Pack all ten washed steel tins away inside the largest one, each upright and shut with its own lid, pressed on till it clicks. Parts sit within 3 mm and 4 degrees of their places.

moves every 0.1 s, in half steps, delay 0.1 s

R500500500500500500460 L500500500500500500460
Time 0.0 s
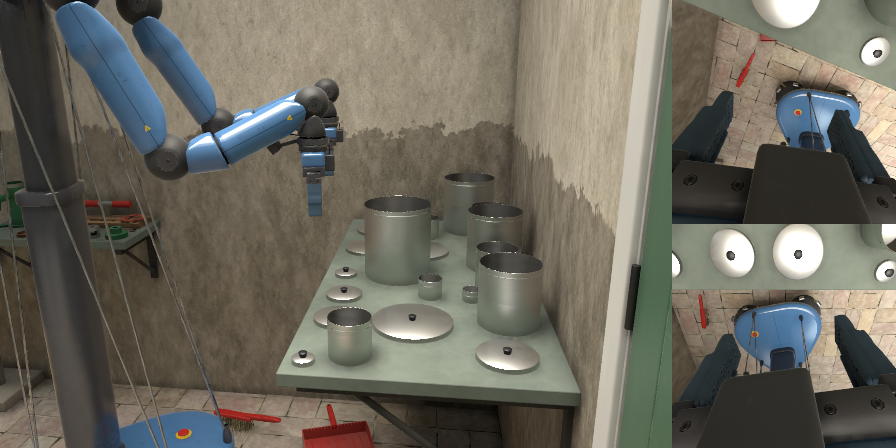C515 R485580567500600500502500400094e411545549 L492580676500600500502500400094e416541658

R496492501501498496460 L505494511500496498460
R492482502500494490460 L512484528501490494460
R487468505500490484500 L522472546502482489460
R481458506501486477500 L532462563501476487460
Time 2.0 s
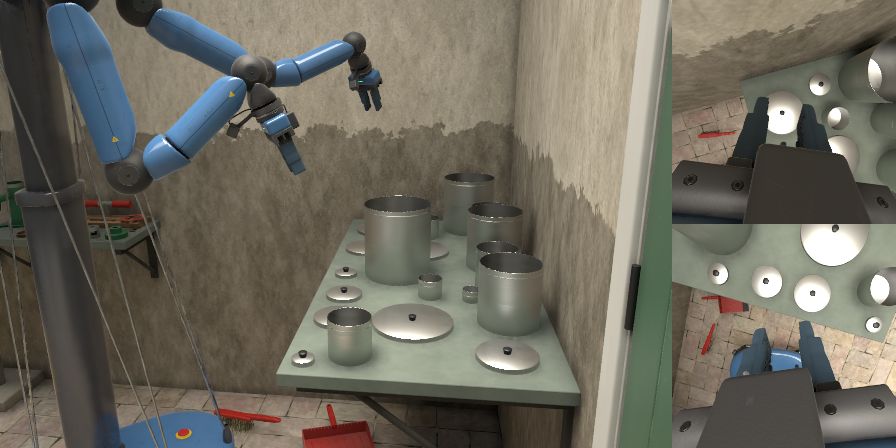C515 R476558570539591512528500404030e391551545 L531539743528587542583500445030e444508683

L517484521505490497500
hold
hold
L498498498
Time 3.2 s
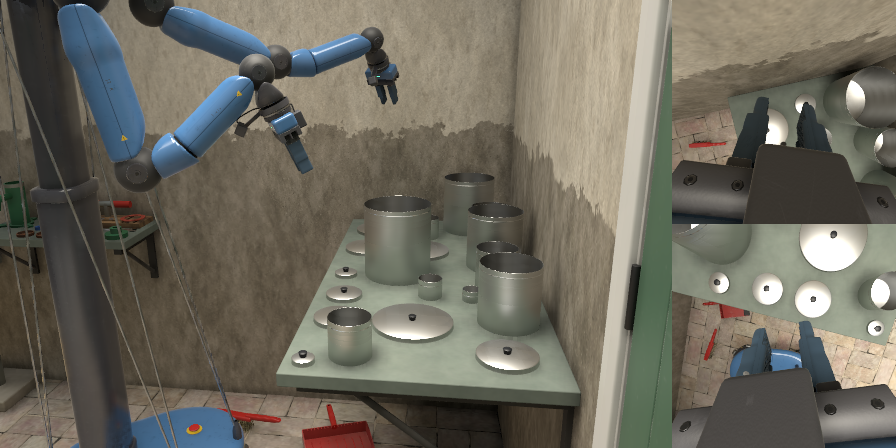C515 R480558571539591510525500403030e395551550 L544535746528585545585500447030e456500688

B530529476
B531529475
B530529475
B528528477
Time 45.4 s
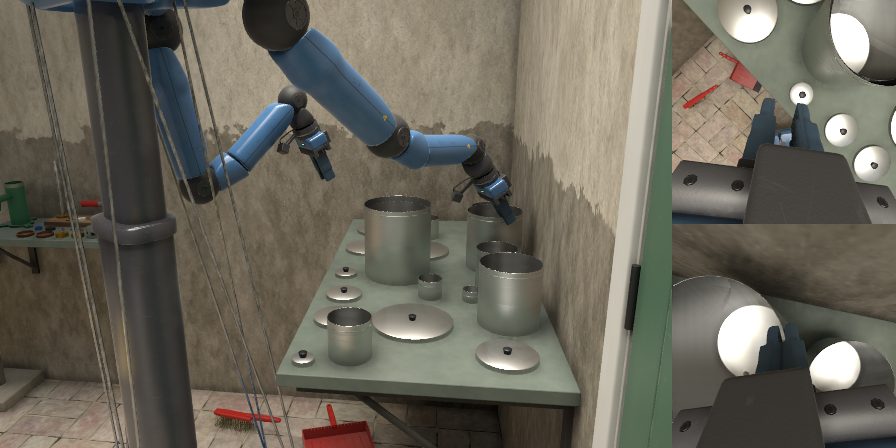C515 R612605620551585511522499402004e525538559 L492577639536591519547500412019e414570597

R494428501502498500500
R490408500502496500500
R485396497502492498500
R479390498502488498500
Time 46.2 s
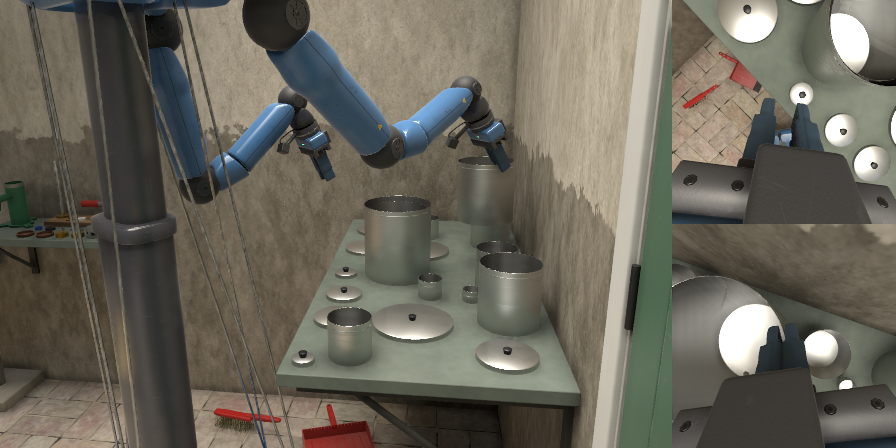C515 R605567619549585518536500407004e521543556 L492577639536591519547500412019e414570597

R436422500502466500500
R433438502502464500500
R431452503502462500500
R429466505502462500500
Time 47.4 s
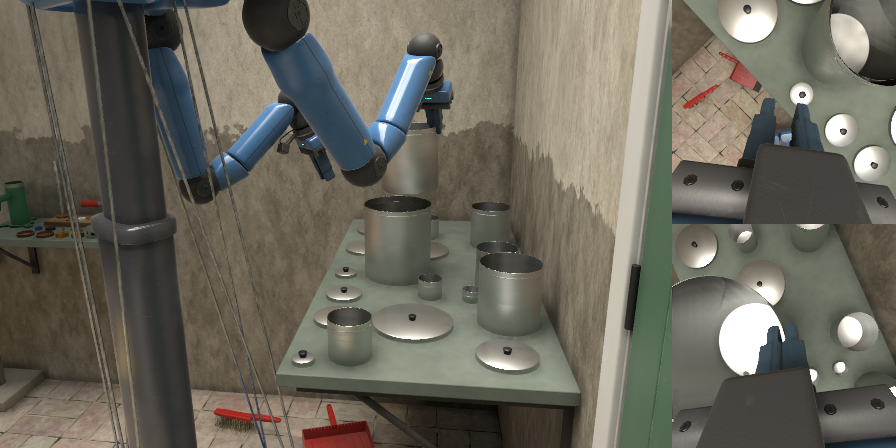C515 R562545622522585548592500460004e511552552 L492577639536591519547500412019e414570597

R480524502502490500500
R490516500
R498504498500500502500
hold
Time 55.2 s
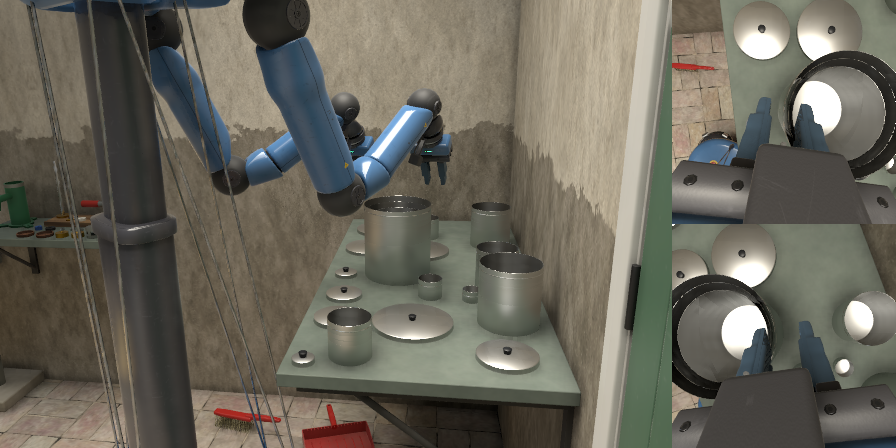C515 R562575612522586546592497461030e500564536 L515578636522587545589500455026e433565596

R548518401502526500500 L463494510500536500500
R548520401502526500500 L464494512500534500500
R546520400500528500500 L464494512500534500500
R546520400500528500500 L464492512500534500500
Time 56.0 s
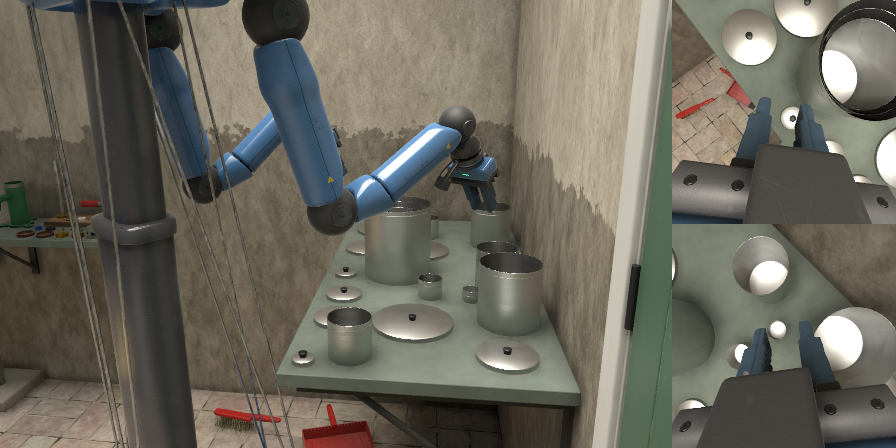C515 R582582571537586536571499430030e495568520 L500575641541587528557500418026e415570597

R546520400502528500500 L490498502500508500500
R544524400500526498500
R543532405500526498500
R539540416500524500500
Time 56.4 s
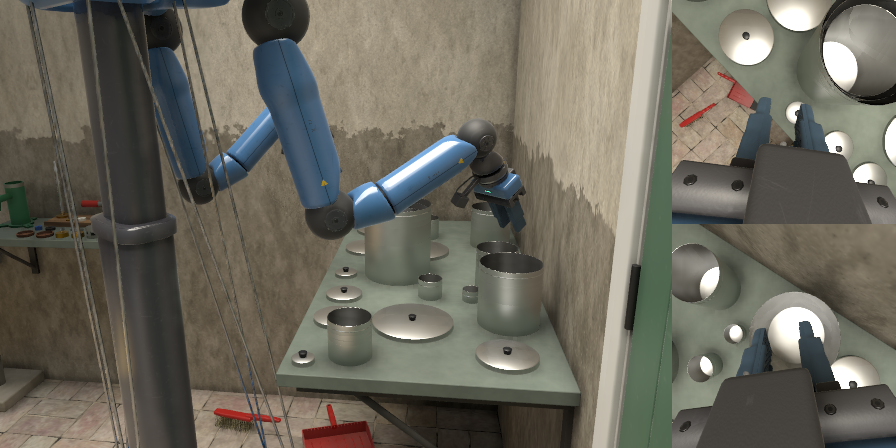C515 R591587549544585529555501416030e494569515 L496574642544586524547500412026e413570597

R524542443500516500500
R512540471498508498500
R504524491
hold
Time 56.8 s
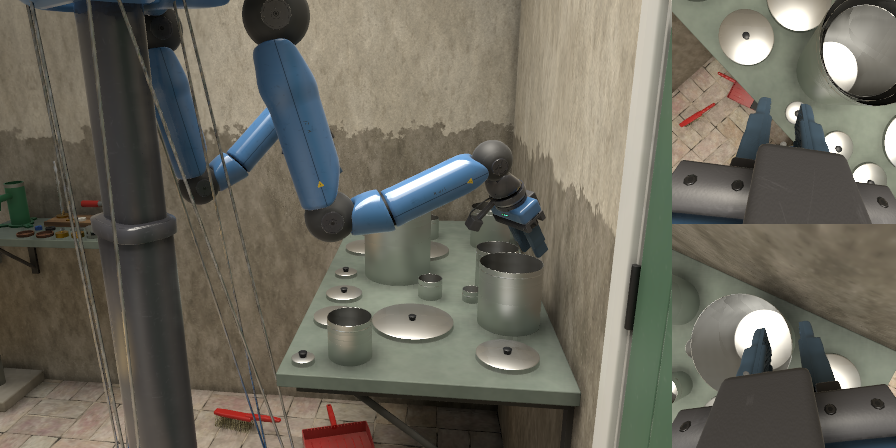C515 R598596533548585523542501409030e494569513 L497574642544586524548500412026e413570597

R500500500
hold
hold
hold
R500516502
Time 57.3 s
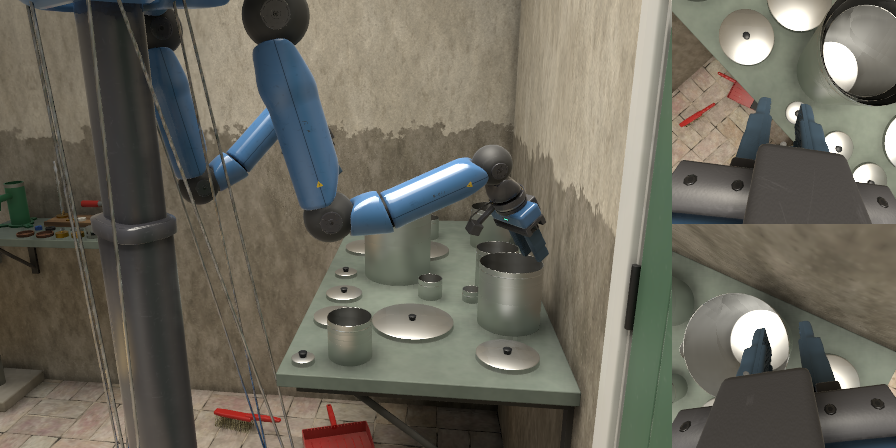C515 R599598532548585522541500409030e494569513 L496574642544586524548500412026e413570597

R501534504
R501542504
R500540502
R500534500
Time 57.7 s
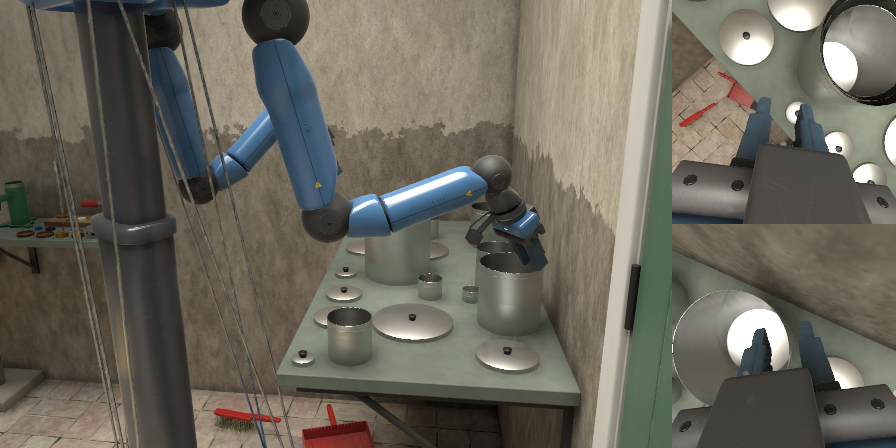C515 R599604533548585522542500409030e493569513 L496574642544586524548500412026e413570597

R500528498
R500516498
hold
R498498500
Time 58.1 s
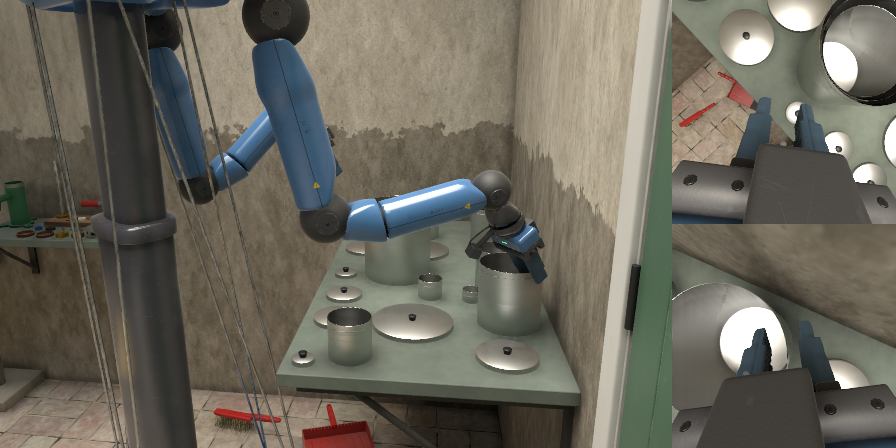C515 R599610533548585522541500409030e492569513 L496574642544586524548500412026e413570597

R498498500500500500470
hold
hold
hold
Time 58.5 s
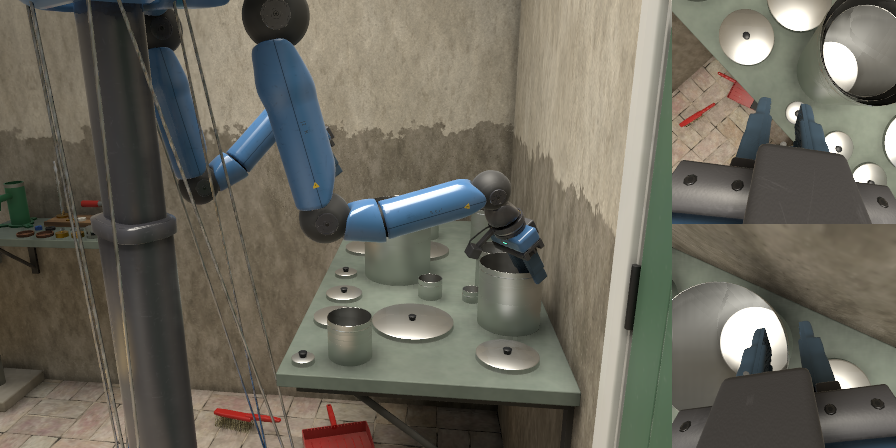C515 R599610533548585522541500409030e492569513 L496574642544586524548500412026e413570597

hold
hold
hold
hold
R500484500
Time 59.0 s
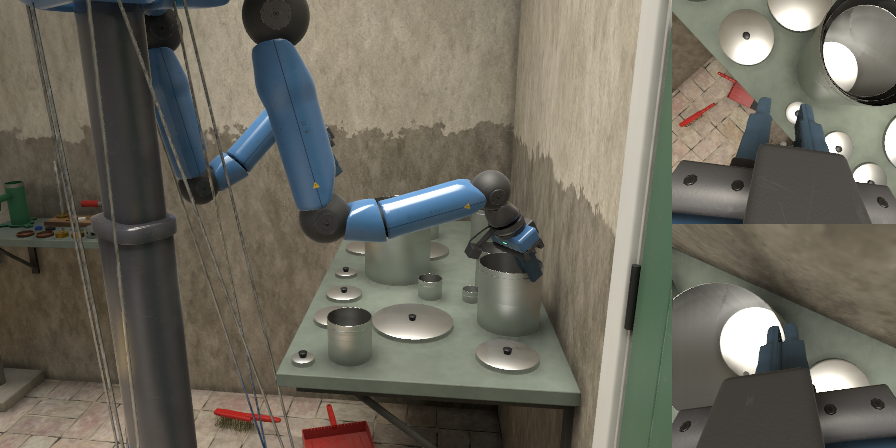C515 R599610533548585522541500409004e492569513 L496574642544586524548500412026e413570597

R500468502
R497446507
R492428512502498500500
R489412523502496500500
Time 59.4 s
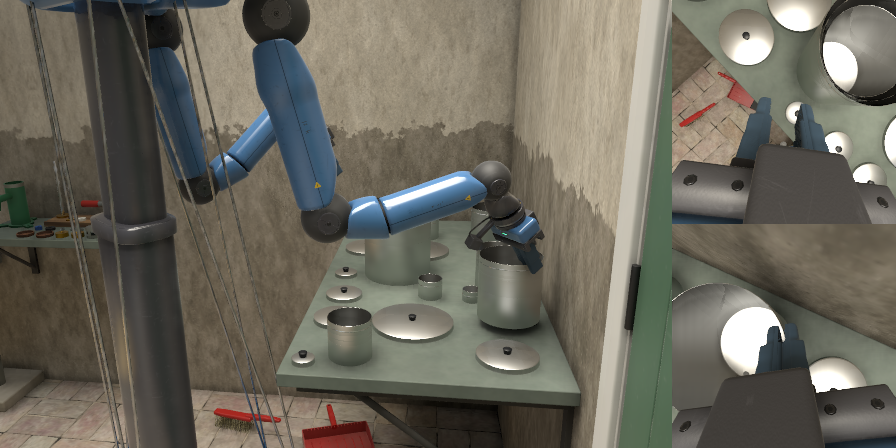C515 R599604533548585521542499409004e492569513 L497574642544587524548500412026e413570597

R484402532502494500500
R478400542502492500500
R476404548502490500500
R472410557502488500500
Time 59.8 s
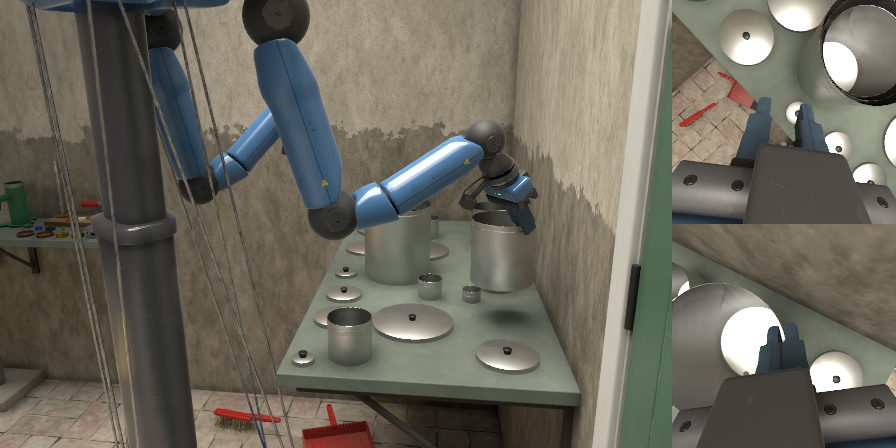C515 R595584540547585524546500411004e496568514 L497574642544586524548500412026e413570597

R467416565502486500500
R462424572502484500500
R458434579502484500500
R453444586500482502500
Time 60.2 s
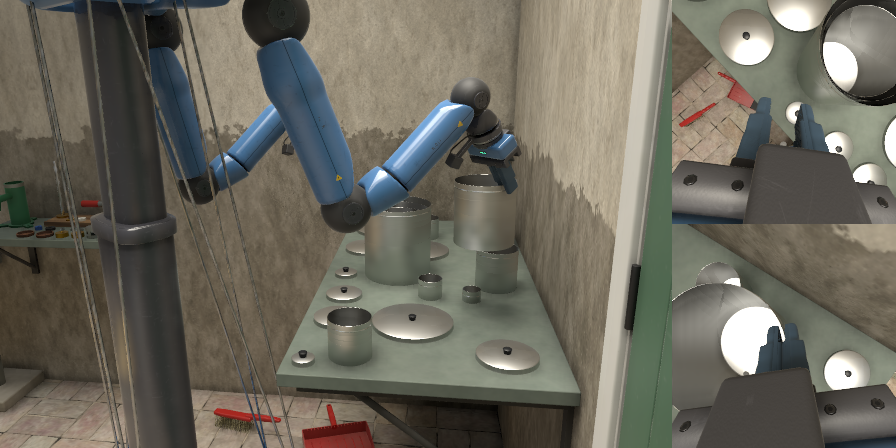C515 R589568551545585528553499415004e502566519 L497574642544587524548500412026e413570597

R452450590500480502500
R453458592502480500500
R451466593502480500500
R447470595502480500500
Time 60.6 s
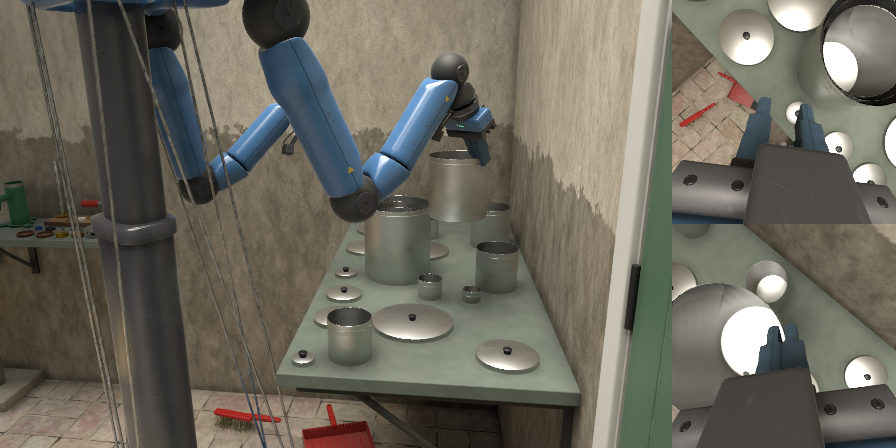C515 R578555573540585534566499424004e506564528 L497574642544587524548500412026e413570597

R447476595502480502500
R447482595502480502500
R447486595502480502500
R447490595502480500500
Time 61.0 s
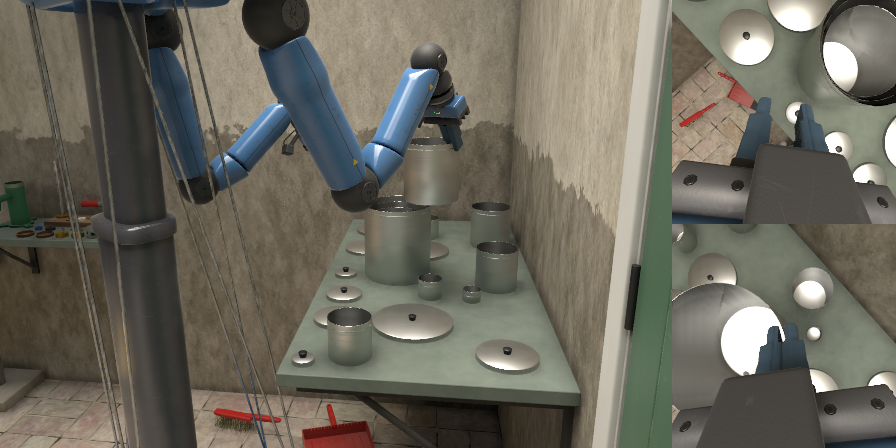C515 R567550594534585540576500435004e506561537 L497574642544587524548500412026e413570597

R449496593500480500500 L500498500
R454506580500482502500
R463514563502486502500
R476520542502492502500
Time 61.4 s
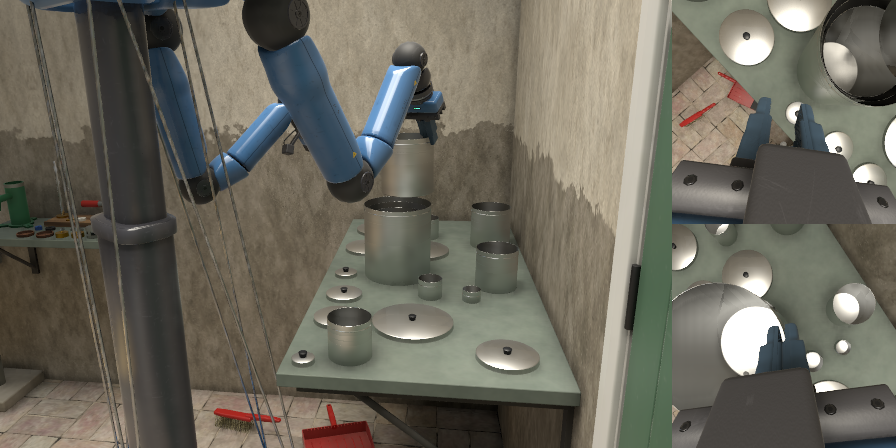C515 R557550612529585544584499446004e504558546 L497574642544587524548500412026e414570597

R486522519500496502500
R493514506
hold
hold
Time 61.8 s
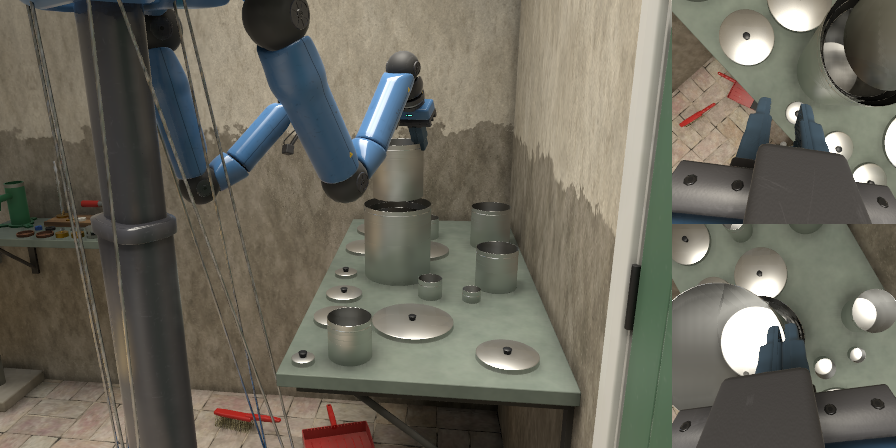C515 R552555620526585545587500450004e501559547 L497574642544587524548500412026e414570597

R500514500 L500500500500500500508
R498534502
R498550500 L512500497500492500500
R500558498 L527502494500482500500
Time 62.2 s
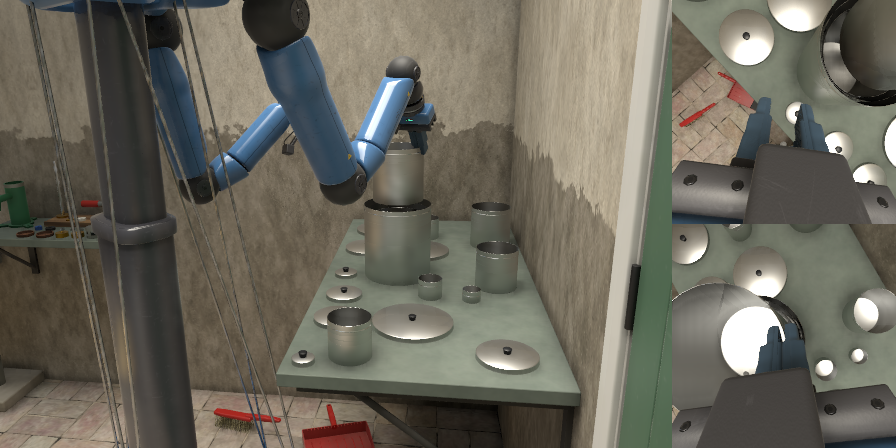C515 R553559621526585546587500450004e500560545 L497574642544587524548500412026e414570597

R500562498 L543504493502474500500
R500560498 L553504490502468498500
R500560498 L559504489502464498500
R498560498 L559504489502462498500
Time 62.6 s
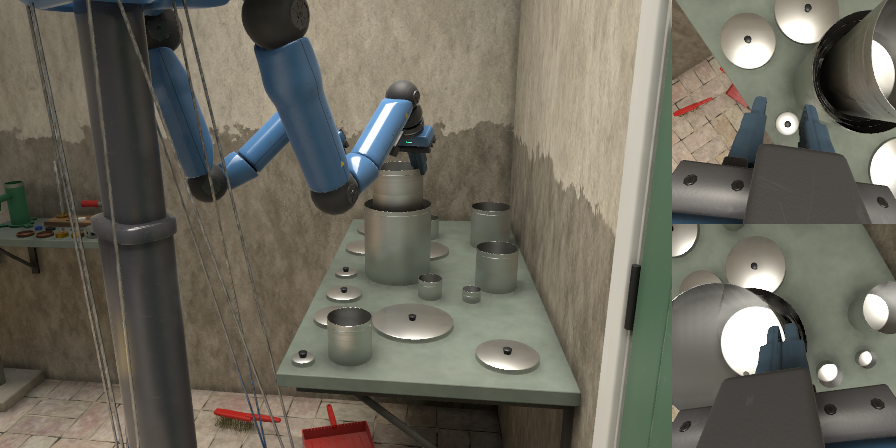C515 R553572621526585546587500450004e496564540 L505575641539586532563500423034e420569597

R498554500 L557504490502464498500
R498546500 L553502490502466500500
R498538498 L543502493502474500500
R500528498 L530502496502482498500
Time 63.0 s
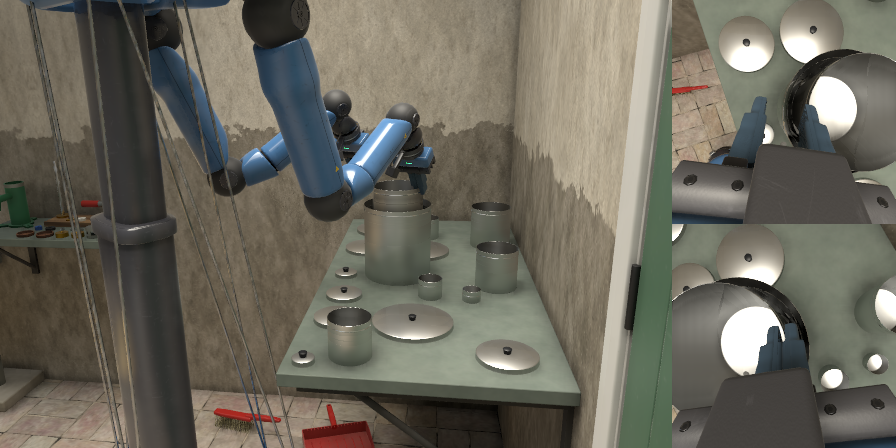C515 R553585621526585546587500450004e492566535 L518576638530585543582500443034e433565597

R500514498 L514500497502490498500
L503498497
hold
hold
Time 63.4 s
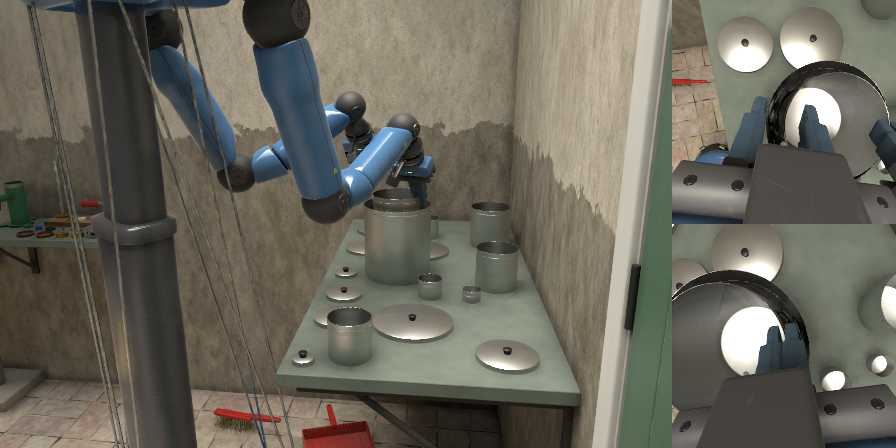C515 R553589620526585546587500450004e492566534 L523577638526585546587500451034e437563597

R498498500502500502500 L498516500500500502500
L498534500501500504500
R500498500500500502500 L498542500
L498542500
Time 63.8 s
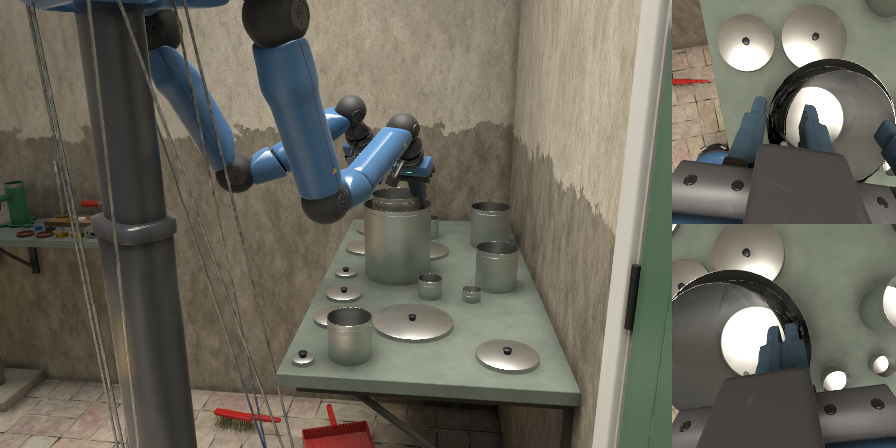C515 R552589621526585546587501450004e491567534 L522580638525585547587501451034e436563596

R498498500 L498538498
L498530498
R502498498 L491516504
R505498495 L485504507
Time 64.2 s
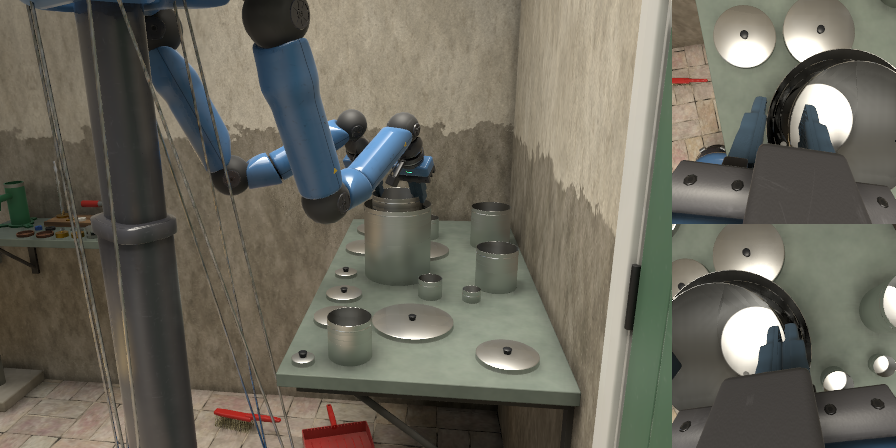C515 R552589621525585546587501450004e492566534 L522588638525585547587502451034e433565596

R505498495500500498500 L489498506
R507500494499500494510 L491500506500500502500
R511500494499500494508
R514502491499502496515 L491502504
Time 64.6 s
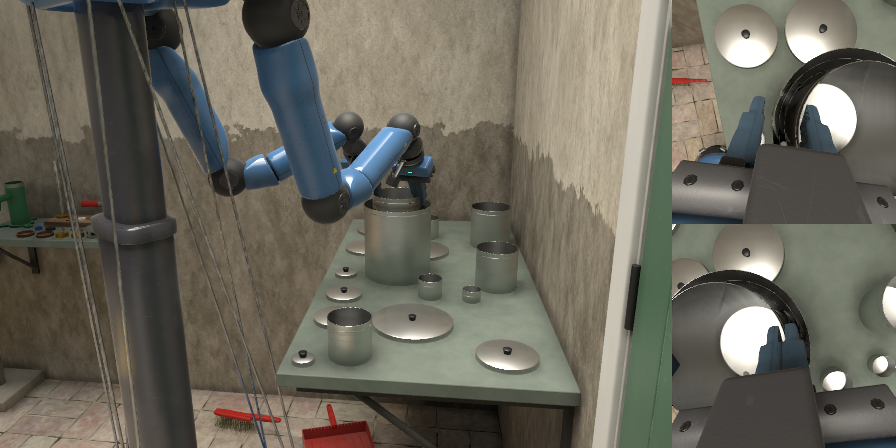C515 R553589621526585546587500451004e491566534 L521589639526585546587501450037e432565596

R512502491
R512502491500500498510 L494502501
R516500490 L493502504
R513500493498502498508 L495502503
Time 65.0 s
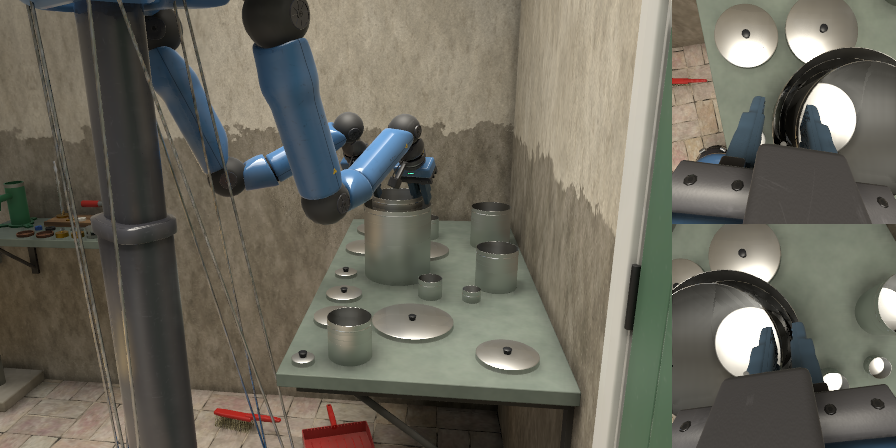C515 R554590620527585546587499451026e492567533 L521590639525585546587501450036e431565596

R512502491 L495502503
R511502494 L494502501
hold
R509498494
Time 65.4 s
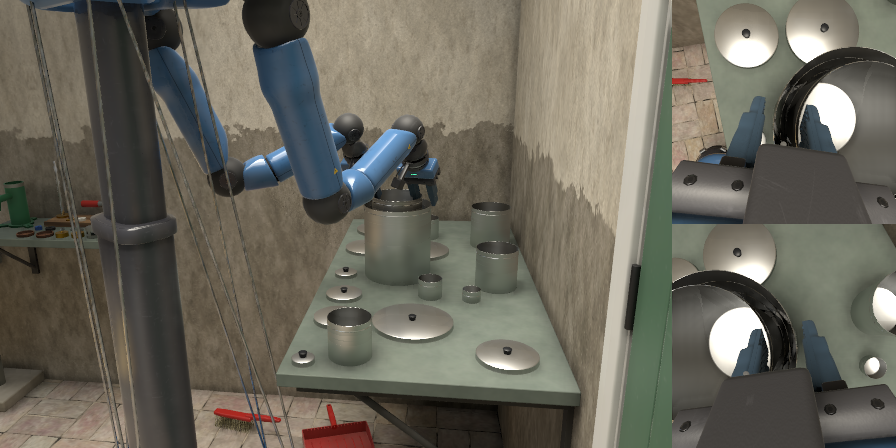C515 R556590619527585545587499451036e492566534 L521590639526585546587501450037e431565596

hold
hold
R507510494 L493514504
R507524494 L493530504498500500500
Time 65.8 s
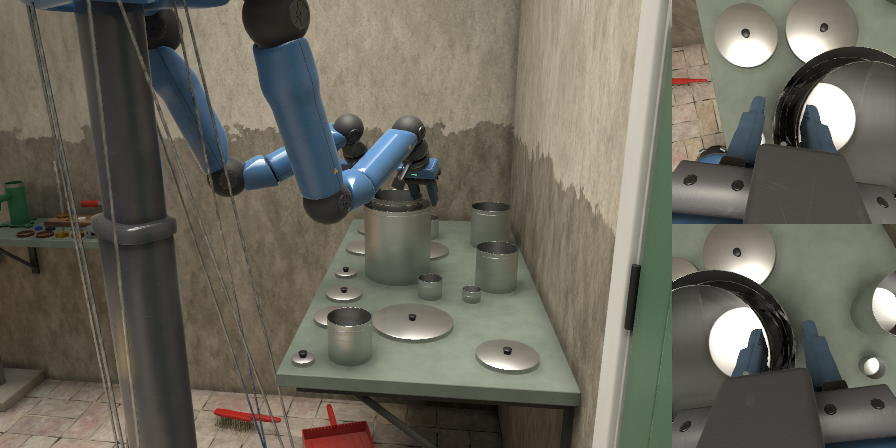C515 R556590619527585545587499451036e492566533 L521590639526585546587501450037e431565596

R507536494497502497500 L493540504
R507540494 L492544502498498500500
R507542494497502497500 L492546502
R507540494497502497500 L493544504498500502500
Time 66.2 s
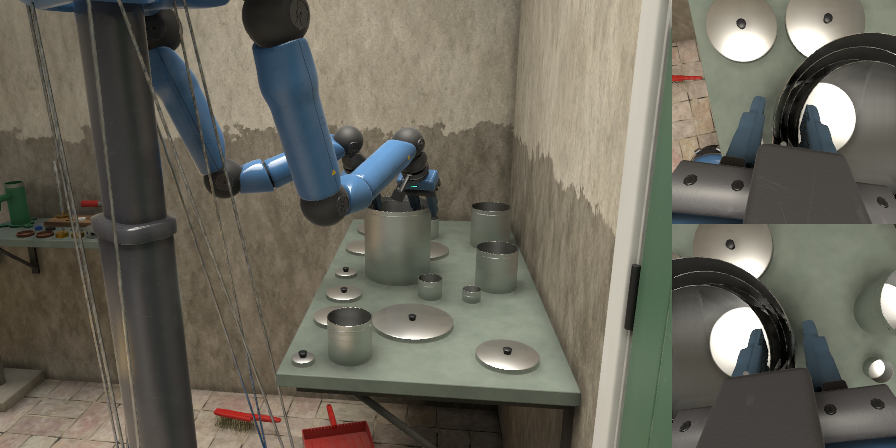C515 R556599618527585544587498451036e491567532 L521599638527585545587499450037e429566596

R507534494 L493536504
R507526494 L491528504
R507516496 L490520502
R505510497 L492512502
